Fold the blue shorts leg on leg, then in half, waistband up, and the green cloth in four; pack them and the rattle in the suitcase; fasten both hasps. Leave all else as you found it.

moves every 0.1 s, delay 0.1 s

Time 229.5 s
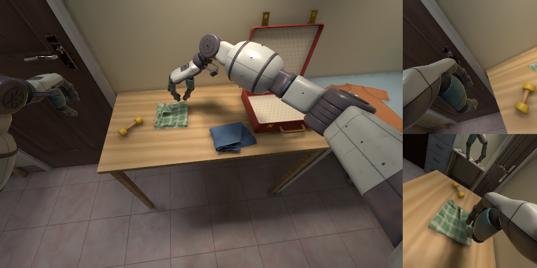C555 R477629393490600499401490494011t521542653i530573654m506573654e591584325 L385605352494598520530521407040t522473653i529412655m506412655e361614223 E494554

R504500506500502500500i500501501m500501500
hold
R501500501
hold
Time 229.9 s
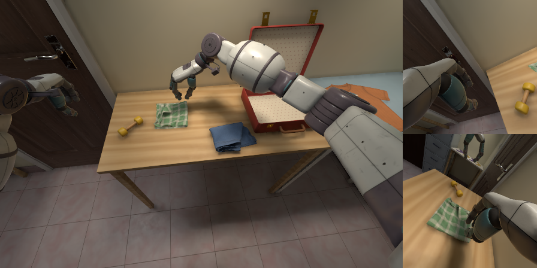C555 R478629395490599499401490495013t521541653i530574655m506574654e591584325 L385605352494598520530521407040t522473653i529412655m506412655e361614223 E494554

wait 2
R498501498500501501500
R497501497500502501500
R497501496500503501500
R496502495500504501500
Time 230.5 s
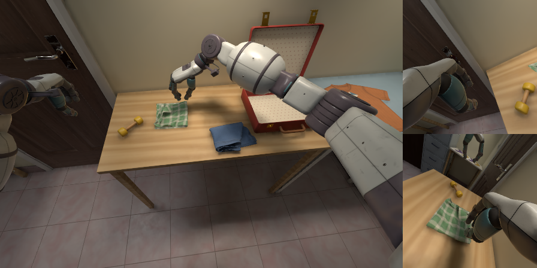C555 R477630394489599500401489498013t521541653i530574655m506574654e592585324 L385605352494598520530521407040t522473653i529412655m506412655e361614223 E494554

R495503494500504501500
R496504494500505502500
R496505495501505502500
R496507495501505502500
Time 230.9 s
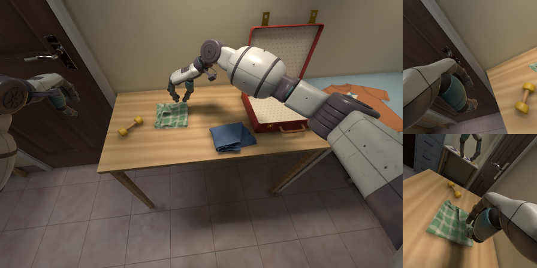C555 R475631391487599501401487505013t521541653i530574655m506574654e595587322 L385605352494598520530521407040t522473653i529412655m506412655e361614223 E494554

R495508495500506502500
R495510495500506502500
R496510496500506502500e506505495
R497510497500506502500e506504495
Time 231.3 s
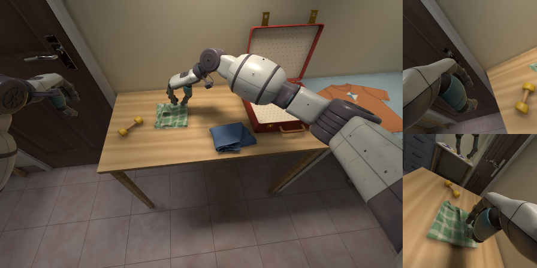C555 R473635389484599502402484514013t521541653i530574655m506574654e597589320 L385605352494598520530521407040t522473653i529412655m506412655e361614223 E494554

R498510498501505502500e505506495
R498511498501503502500
R498513499500502501500
R498513501
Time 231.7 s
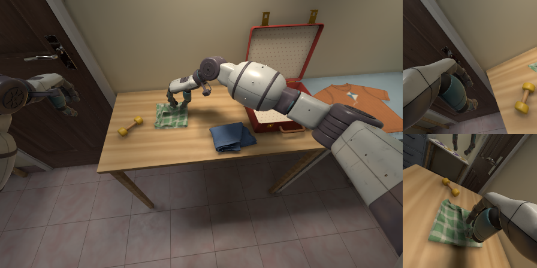C555 R472640389482598503404482519013t521541653i530574655m506574654e598592318 L385604352494598520530521407040t522473653i529412655m506412655e361614223 E494554

R499514500
R500513499
R500510500
R500507501
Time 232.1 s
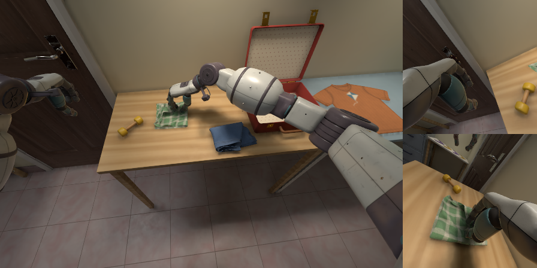C555 R472645389482598503404482519012t521542653i530574655m506574654e597595317 L385604352494598520530521407040t522473653i529412655m506412655e361614223 E494554

R500505500
R500505500
hold
hold
R497505501500500498500t500495500i500503500m500504500
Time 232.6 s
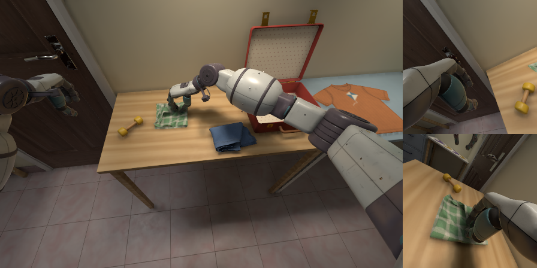C555 R472645389482598503404482519012t522542653i530574655m506574654e596595317 L385604352494598520530521407040t522473653i529412655m506412655e361614223 E494554

R495504501499500496500t500491500i500507500m500507500
R494504501499500497500t499486500i500510500m500510500
R495504501500500498500t499482500i500511500m500510500
R497504501500500498500t500479500i500511500m500511500
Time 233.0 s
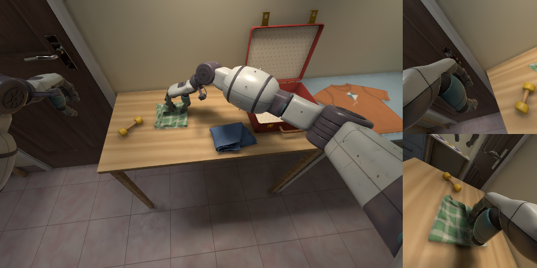C555 R470645389487599503403487520031t521533652i530584655m506584654e594593319 L385604352494598520530521407040t522473653i529412655m506412655e361614223 E494554

R498504501499500498500t500476500i500511500m500511500
R498504501499500498500t501475500i500511500m500511500
R498504501500500498500t501476499i500511500m500511500
R497505501500500498500t501477498i500511500m500511500
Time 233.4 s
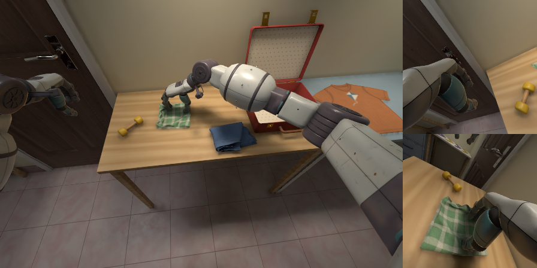C555 R469645390491600502402490520069t522509652i530599655m506599654e591592321 L385604352494598520530521407040t522473653i529412655m506412655e361614223 E494554

R497505500t500480498i500511500m500511500
R498504500t500483498i500512500m500511500
R498503501500500500500t501487499i500512500m500511500
R498503501t501489499i500511500m500511500
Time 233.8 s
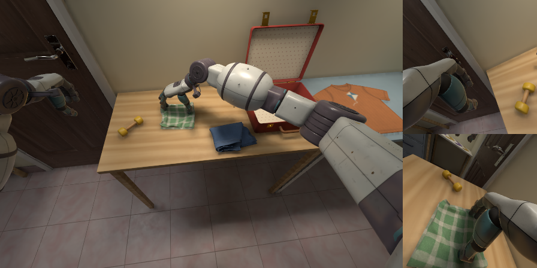C555 R468646390493600502402493520105t522488650i530614655m506613654e589591322 L385604352494598520530521407040t522473653i529412655m506412655e361614223 E494554

R497502501500500500500t500492499i500510500m500510500
R497502501t500491498m500510500
R497502501i500506499m500511500
R497501501t501498500i500506499
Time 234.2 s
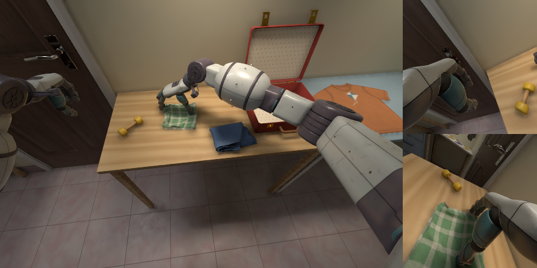C555 R466646390493600501402493520119t522477648i530624655m505626655e588591322 L385604352494598520530521407040t522473653i529412655m506412655e361614223 E494554

R497501501500500500500t501503501
R497501500t500507502
R497501500t500509503
R497501501t502509503e498497502
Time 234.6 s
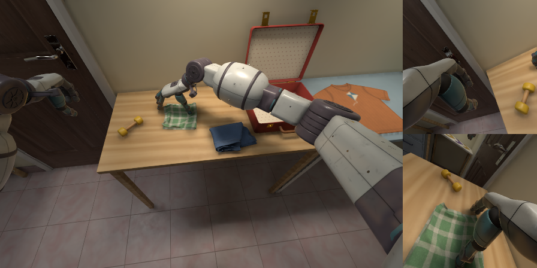C555 R465646390494600501402494520119t522480649i530629654m505630655e586591323 L385604352494598520530521407040t522473653i529412655m506412655e361614223 E494554

R496501501t503509503
R496502501t500509503
R497502500500500500500t499508502
R497502501t499509502
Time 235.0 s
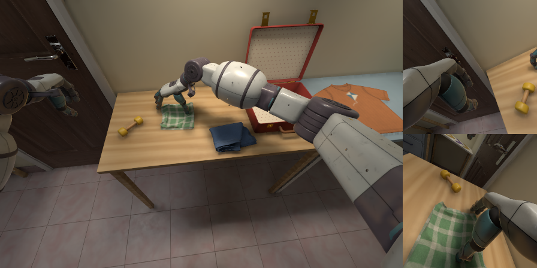C555 R464646391495600501402495520119t523486652i530629654m505630655e585590324 L385605353494598520530521407040t522473653i529412655m506412655e361614223 E494554

R496503501t499508502
R496503501
R496503501
R496503501t500505501
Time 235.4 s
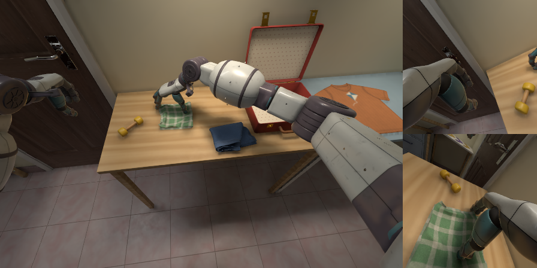C555 R462646391496600501402495520119t522490652i530629654m505630655e583590324 L385605353494598520530521407040t522473653i529412655m506412655e361614223 E494554

hold
R497503500500500501500t500505500
R496503501t501503500
R496503501t501501499
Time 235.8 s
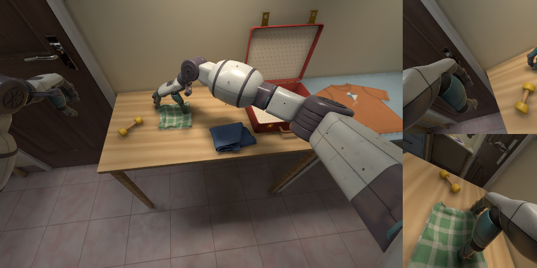C555 R461646391496600501402496520118t521491652i530629654m505630655e582590325 L385605353494598520530521407040t522473653i529412655m506412655e361614223 E494554

R496502501
R496503501
R496502501t501502501
R497502501500500501500
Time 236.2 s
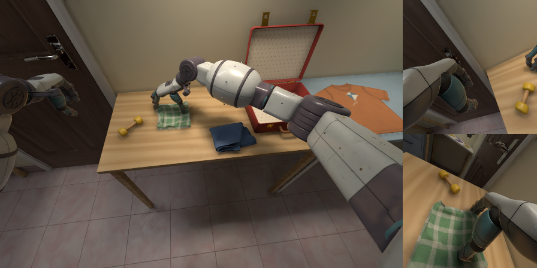C555 R460646392496600501402496520119t522489651i530629654m505630655e580590325 L385605353494598520530521407040t522473653i529412655m506412655e361614223 E494554

R496502501
hold
R497502500
hold
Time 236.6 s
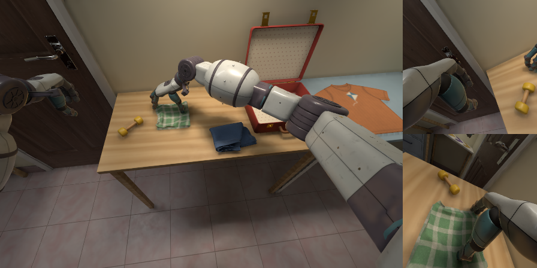C555 R459646392496600501402496520119t522489651i530629654m505630655e579590325 L385605353494598520530521407040t522473653i529412655m506412655e361614223 E494554

hold
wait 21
R499499501
R499495501
R499492500
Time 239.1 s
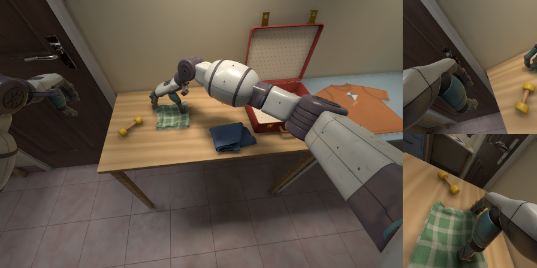C555 R458646392496600501402496520119t522491652i530629654m505630655e579589325 L385605352494598520530521407040t522473653i529412655m506412655e361614223 E494554

R500491500t499498501
R500491500t499496500
R499491500t499495499
R499491500
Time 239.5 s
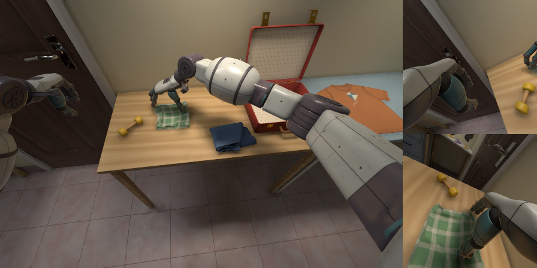C555 R458642392495600501402495520119t522488652i530629654m505630655e580588326 L385605352494598520530521407040t522473653i529412655m506412655e361614223 E494554

R500492500
R500495500
hold
hold
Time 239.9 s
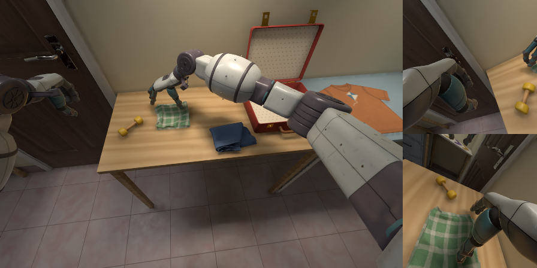C555 R458639392495600501402495520119t522486652i530629654m505630655e580587326 L385605352494598520530521407040t522473653i529412655m506412655e361614223 E494554

hold
R502499499500499500500t500507502i500497501m500496500
R504497499t500510502i500493501m500493500
R505496499500498500500t500512501i500490501m500490500
R506496499500498500500t500511500i500490500m500490500
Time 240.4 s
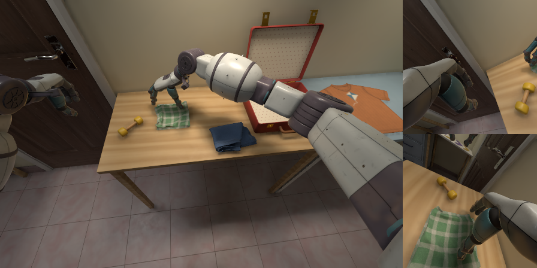C555 R459638391495600501402495518108t521494653i530621655m506623655e581587326 L385605352494598520530521407040t522473653i529412655m506412655e361614223 E494554

R507496499500498500500i500491499m500489500
R508495499500497500500i500490499m500489500
R508494498500496500500t499501498i500490500m500489500
R508494498499497500500t500504500i500490500m500489500
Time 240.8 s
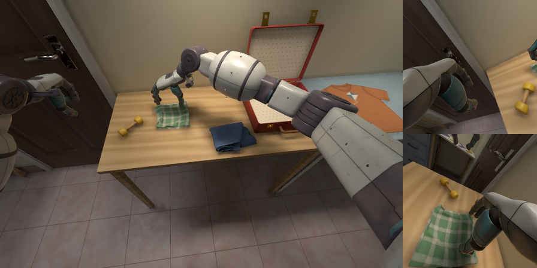C555 R463636391495600501401495514086t521503653i530608654m506609655e584586326 L385605352494598520530521407040t522473653i529412655m506412655e361614223 E494554

R508495498499497500500t500508500i500490500m500489500
R509495498500496500500t500510500i500489500m500489500e507495501
R511496498500496500500t500511500i500489500m500490500
R511497498500496500500t500511500i500495500m500495500
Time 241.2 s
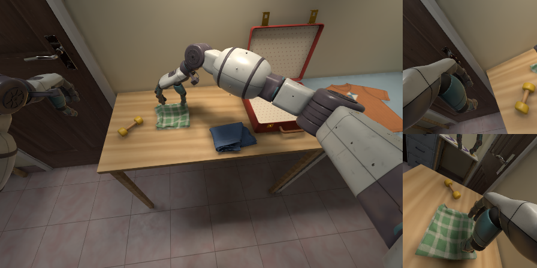C555 R467634390495600501400495508061t521513653i530595655m506595655e587584325 L385604352494598520530521407040t522473653i529412655m506412655e361614223 E494554

R511497498499496500500t500511500i500497500m500496500
R511498497499496499500t500502500i500497500
R511500498500497499500t501511499i500489499m500493499
R511500498500497500500t500501500i500499500m500499500
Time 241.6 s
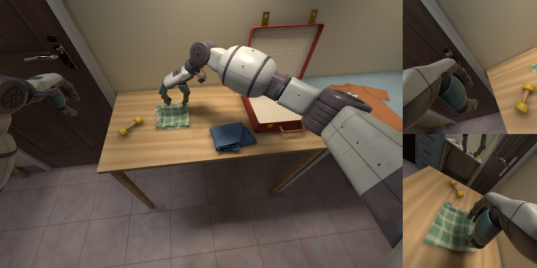C555 R472633389495600500400495503046t522523653i530588654m506590654e590584325 L385604352494598520530521407040t522473653i529412655m506412655e361614223 E494554

R511500497500496500500t500502500i500501500
R510500497500496499500i500505500
R510500497499496499500i500503500
R510500497499497499500
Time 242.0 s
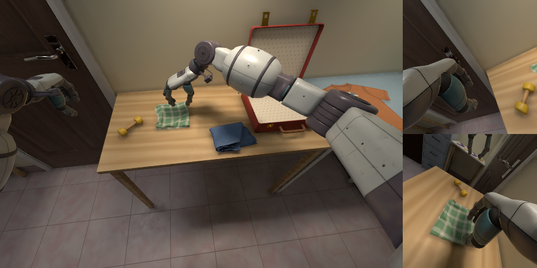C555 R476633388496600500400496497045t522525653i530590654m506591654e593584324 L385604352494598520530521407040t522473653i529412655m506412655e361614223 E494554

R509501498500497500500
R508501498500497500500
R508500498500497499500
R507500498500498499500
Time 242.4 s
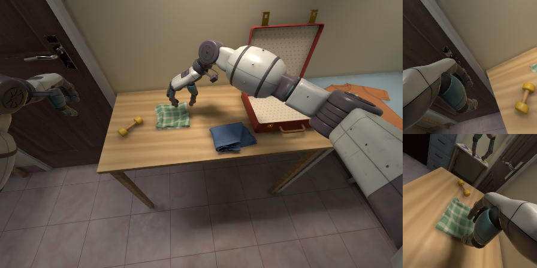C555 R480633387496600500400496493046t522525653i530591654m506591654e595584323 L385604352494598520530521407040t522473653i529412655m506412655e361614223 E494554

R506500498500498500500
R505500498499498500500
R503500499
hold
